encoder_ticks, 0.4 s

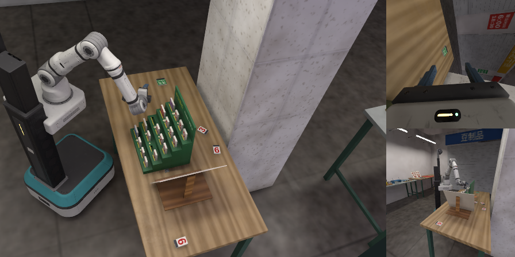R joints 80 40 111 67 76 -65, 336 -407 176, 84 37 -40, 34 22 92, 72. Torso joints 478. Base. Camera -804 -1233 1572, 59 26 -77, 52 -85 11
2955,2501,3316,2813,2910,1309,72,478,0,0,2048

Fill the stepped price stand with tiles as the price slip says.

2790,2540,3215,2713,2838,1091,72,478,0,0,2048
